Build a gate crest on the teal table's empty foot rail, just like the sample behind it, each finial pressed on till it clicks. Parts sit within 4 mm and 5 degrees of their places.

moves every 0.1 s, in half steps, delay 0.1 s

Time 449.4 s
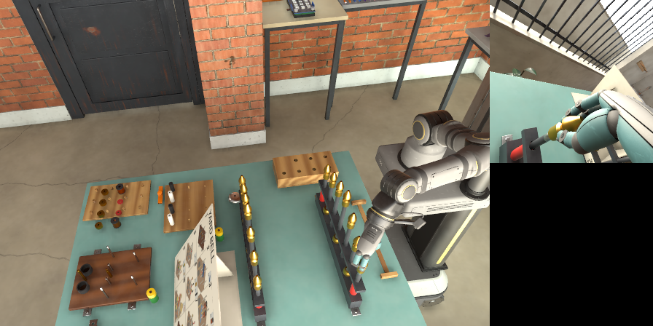C546 R559712367496600494432493427005t515532604i521554606m505545603e645678428

R501534504t500504499
R501536504m501503501
R503540505t500502499m501504502
R502544502
R502546500t499503499i498494498m500503502
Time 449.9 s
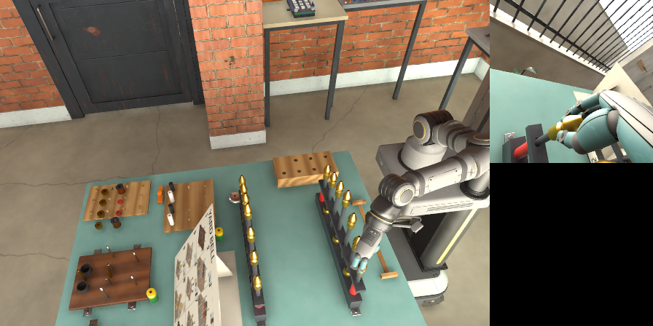C546 R559716368495600492431491428005t515532604i521555606m505545602e647678427

hold
hold
R494502497500500500500
Rt500505499
Rt501508498
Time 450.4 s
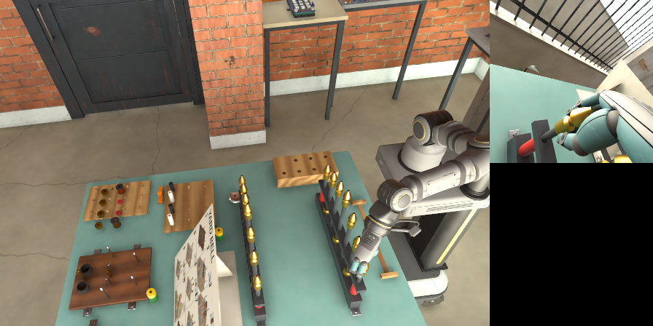C546 R559720367496600493432492428009t512530604i520556606m505548604e647679427

Rt502510497i499492499m500499500
Rt503511496i499492498
Rt503511496i499490498m500498499
R500492502500500498500t503512496i498489497m500497499
R502484502502500498500t503513495
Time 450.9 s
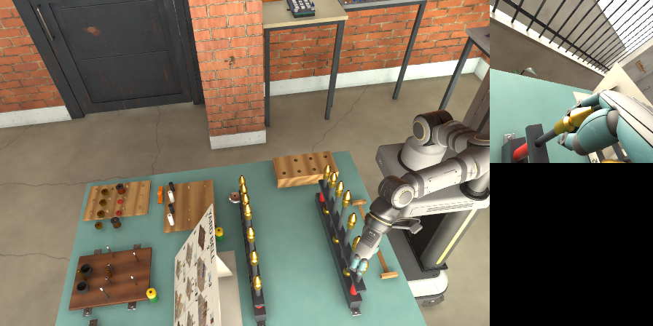C546 R559717367495600492431490428007t512531604i521556606m505547603e647678427

R502478502505500497500t503514495i498488496
R502476502t503512496i498488497
R502480502t503510497i498490497m500501500
Rt503508498i498491498m500502501
Rt503506498i498492498m500503501
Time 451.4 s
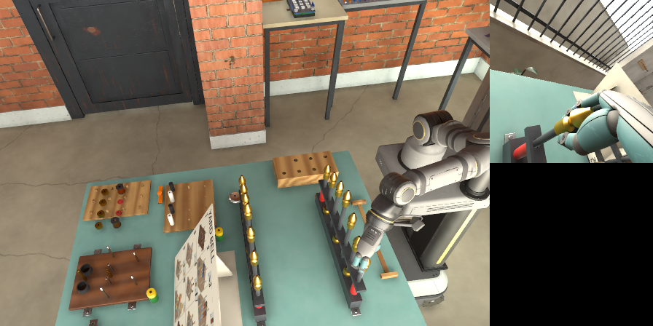C546 R560714367496600494431493428007t512531604i521556606m505546603e646677428

R500496502t503505498i499493498
Rt502504499
hold
R500502502500504500500t503509497i499493498m500499499
R500506502500510500500t503512496i499493498m500498499
